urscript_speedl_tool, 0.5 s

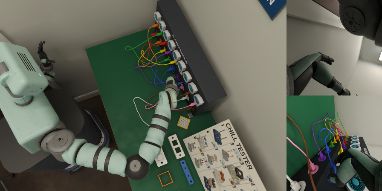R 171 939 369, 64 74 21, -31 0 95, 3, tips 14 28 91, 15 48 93, 6 38 53. L -476 892 517, 72 -69 -10, 43 54 -72, 81, tips 13 10 103, 18 -89 104, 3 -90 105. Base. Camera 1875, 0 95 31, 100 0 0

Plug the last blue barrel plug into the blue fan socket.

speedl(in_tool([-0.008, 0.000, 0.009, 0.00, 0.00, 0.00]), a=5) # right
rq_move(255) # right
set_thumb([0.000, 0.000, 0.000]) # right
set_index([0.000, 0.000, 0.000]) # right
set_middle([0.000, 0.000, 0.000]) # right
speedl(in_tool([0.000, 0.001, 0.000, 0.00, 0.00, 0.00]), a=5) # left
rq_move(0) # left
set_thumb([0.000, 0.000, 0.000]) # left
set_index([0.000, 0.000, 0.000]) # left
set_middle([0.000, 0.000, 0.000]) # left
set_base([0.000, 0.000, 0.000])
